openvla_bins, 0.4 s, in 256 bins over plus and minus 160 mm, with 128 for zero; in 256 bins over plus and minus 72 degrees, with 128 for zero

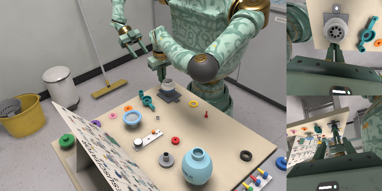R -12 -204 1149, 55 81 -21, 80 -44 40, 54. L 87 -79 1094, 9 76 64, -89 35 -28, 6. Base. Camera 712, -10 -77 -63

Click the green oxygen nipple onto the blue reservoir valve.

128 128 128 128 128 128 126 128 132 132 128 128 128 11 128 128 128
